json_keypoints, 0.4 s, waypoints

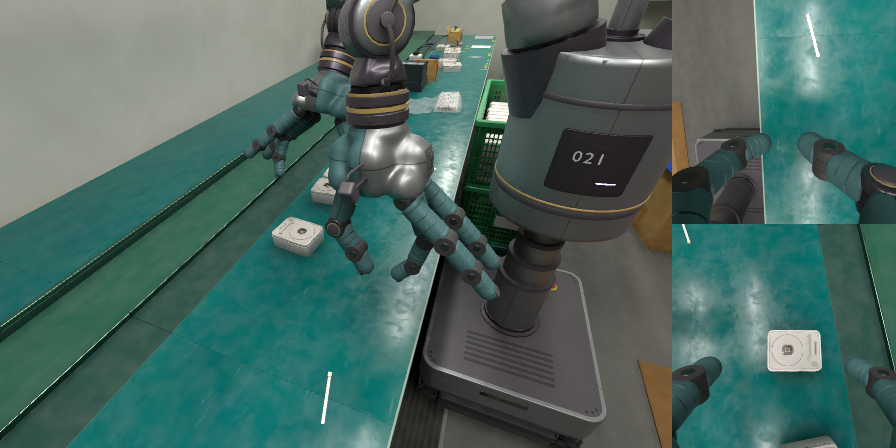R 340 -589 189, 49 -11 -86, -11 -99 7, 150, tips 0 -91 232, 37 162 208, 0 88 234, -37 164 206. L 560 -344 182, 14 10 -98, -3 -99 -11, 31, tips 0 31 232, 37 -164 207, 0 -28 235, -37 -164 207. Camera 952 -237 577, -72 -34 -61, -39 92 -6
{"right": {"points": [280.8, -575.5, 292.8, 349.4, -504.9, 183.5, 330.0, -673.6, 194.8], "thumb": [0.0, -90.7, 231.8], "index": [36.8, 162.5, 208.3], "middle": [0.0, 87.8, 234.5], "ring": [-36.8, 164.3, 206.2]}, "left": {"points": [543.1, -356.0, 299.7, 559.4, -369.1, 178.9, 560.7, -318.9, 184.2], "thumb": [0.0, 31.3, 232.2], "index": [36.8, -163.8, 206.9], "middle": [0.0, -27.6, 234.7], "ring": [-36.8, -163.8, 206.9]}}

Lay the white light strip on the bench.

{"done": true}
